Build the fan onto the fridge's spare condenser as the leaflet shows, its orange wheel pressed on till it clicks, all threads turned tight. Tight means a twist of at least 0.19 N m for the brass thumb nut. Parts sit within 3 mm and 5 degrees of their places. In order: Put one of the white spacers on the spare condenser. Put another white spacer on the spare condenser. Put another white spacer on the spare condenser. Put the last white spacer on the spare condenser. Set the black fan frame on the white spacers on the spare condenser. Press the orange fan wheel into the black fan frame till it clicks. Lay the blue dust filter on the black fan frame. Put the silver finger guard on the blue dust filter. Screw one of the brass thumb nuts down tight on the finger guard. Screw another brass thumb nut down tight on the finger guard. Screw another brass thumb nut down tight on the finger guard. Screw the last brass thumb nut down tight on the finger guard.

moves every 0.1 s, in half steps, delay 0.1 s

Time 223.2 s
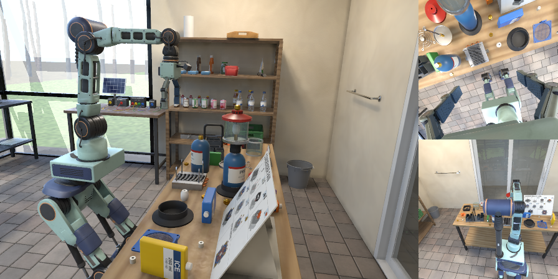C515 R458545558500600501477501403138e371482571

hold
R500496500
R500486500e500486500
R500474500e500472500
R500464500e500462500
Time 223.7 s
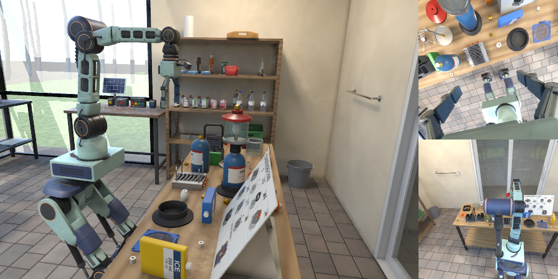C515 R458543558500600501477501403138e371481571

R500454500e500460500
R500450500e500458500
R500454500e500458500
R500456500e500458500
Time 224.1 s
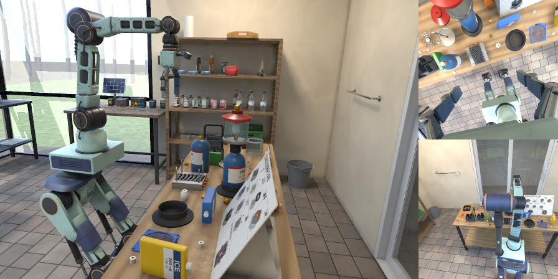C515 R458532558500600501477501403138e371473571

R500460500e500460500
R500460500e500460500
R500460500e500460500
R500462500e500460500
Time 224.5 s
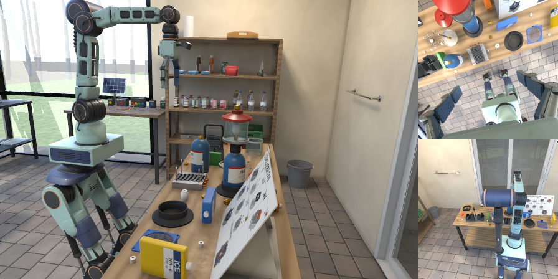C515 R458523558500600501477501403138e371464571

R500462500e500460500
R500462500e500460500
R500460500e500458500
R500460500e500458500
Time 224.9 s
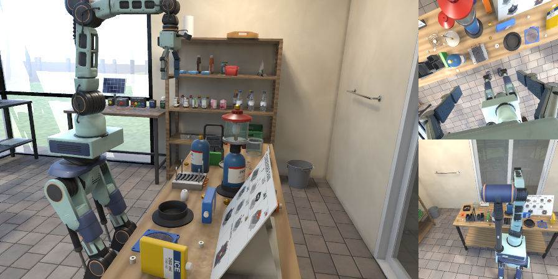C515 R458514558500600501477501403138e371455571

R500460500e500458500
R500470500e500458500
R500484500e500472500
hold
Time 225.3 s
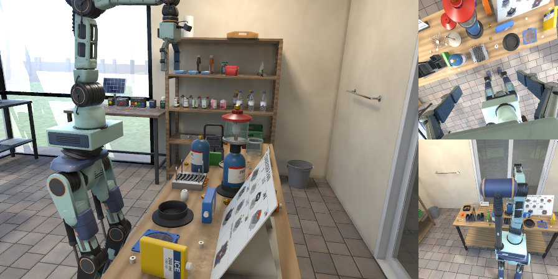C515 R458507558500600501477501403138e371446571

hold
hold
hold
hold
R502486496500500500460
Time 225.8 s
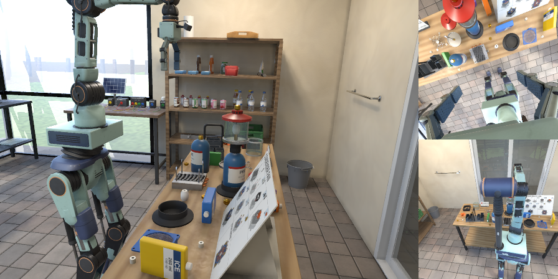C515 R458507558500600501477501403138e371444571

R504480488500500500460
R510510468500502498460
R518546448500504496460
R522568434498504496460
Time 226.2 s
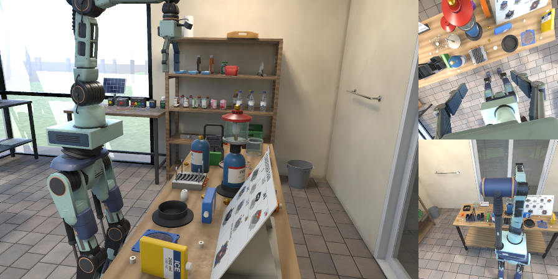C515 R459508553501600500476501403108e372444570

R522574430498502494460
R522576430498502494460
R522576428498504494460
R524576428498504494471
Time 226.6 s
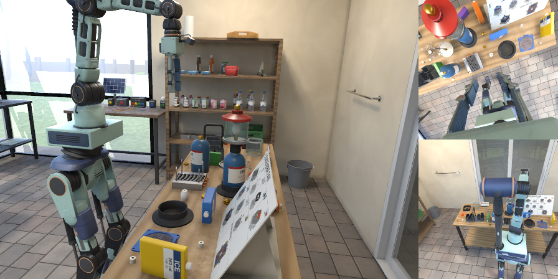C515 R464524538504600500474501403050e377445567

R524578428498504494500
R524578430496504494500
R522578430496504494500
R522576430
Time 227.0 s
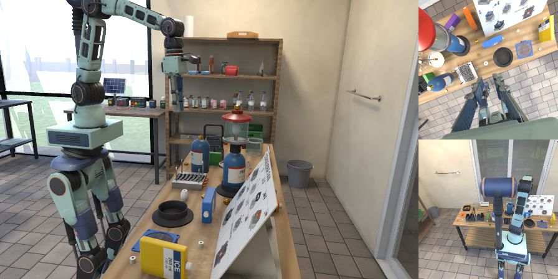C515 R469541523508600498471501404028e386447560

R524576428498504494500
R524576428496504494500
R522576430496504494500
R524576430496504494500
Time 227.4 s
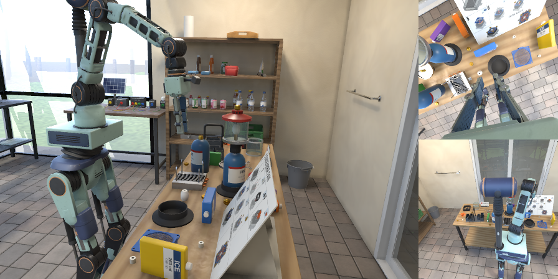C515 R474558507511599497468500405028e395452551

R524578428498504494500
R524578428498502494500
R524576428496504494500
R526576430496504494500
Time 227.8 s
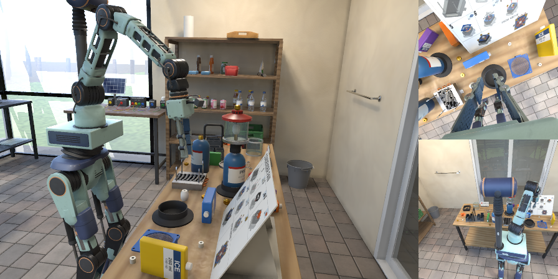C515 R479575491514599495466500406028e405461539

R524574432498504494500
R524578428498504494500
R524576428496504494500
R524576430496502494500
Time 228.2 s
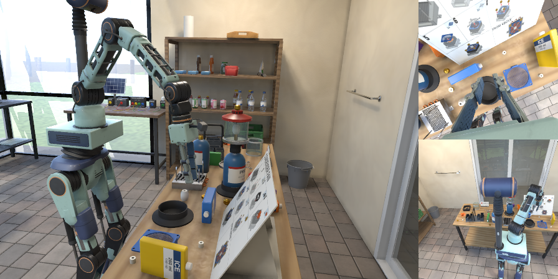C515 R485592476518598494463501407028e414473527

R524576430496504494500
R526576430496504494500
R524576430496504494500
R524572434496504494500
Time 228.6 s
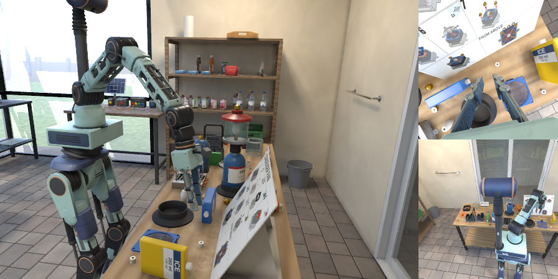C515 R490609460520597491461500408028e420490516

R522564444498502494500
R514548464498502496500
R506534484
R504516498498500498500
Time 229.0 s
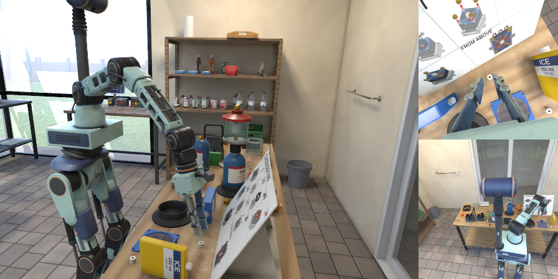C515 R493622450523597490459500409028e422507508

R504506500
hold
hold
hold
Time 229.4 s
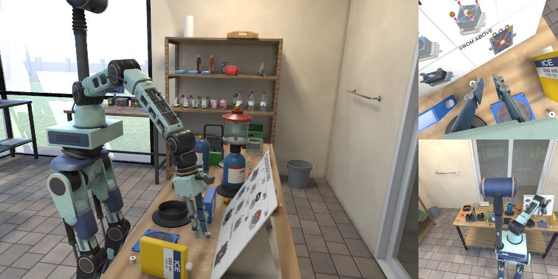C515 R493623450523597489459500409028e423508508

hold
R500500502
R504502508
R508504516
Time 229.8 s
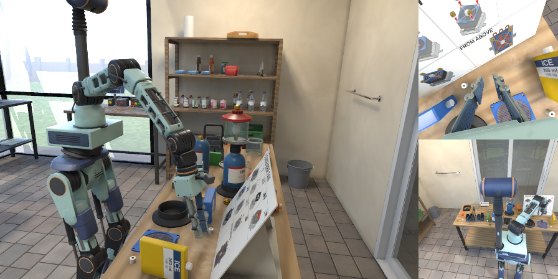C515 R493623450523597489459500409028e423508508

R514506528
R518506536
R516504532
R510502520
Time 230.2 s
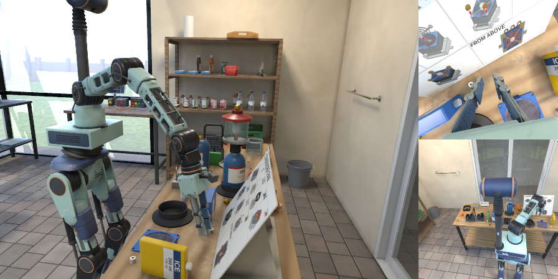C515 R497625457524597489459500409028e425507511

R504502508
hold
hold
R500502500
R500506500
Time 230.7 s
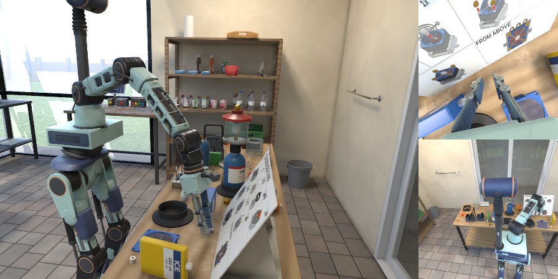C515 R498625458523597489459500409028e426507512

R500510500
R500512500
R500512500
R500512500
